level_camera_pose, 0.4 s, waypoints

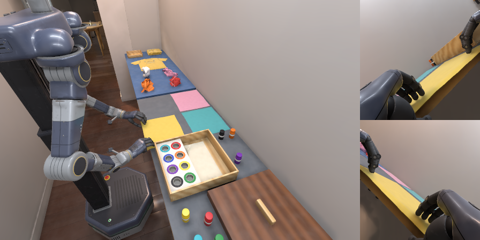R -201 753 686, 46 71 53, 47 -70 54, 38, tips 15 20 124, 21 73 126, 4 74 125, -12 74 122, -28 76 109. L -271 752 889, 69 72 -13, -70 70 13, 37, tips 15 -21 124, 21 -73 126, 4 -73 125, -13 -73 122, -28 -75 109. Base. Camera 750, 0 63 78, 100 1 0
R450688421546571553547430554038t500500500i500500500m500500500r500500500l500500500 L432688472569572487430570513037t500500500i500500500m500500500r500500500l500500500 B500500500

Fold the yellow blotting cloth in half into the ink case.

R452688422547571553546429553039t500501500i500499500m500499500r500499500l500499500 L435688473569571487430570513037
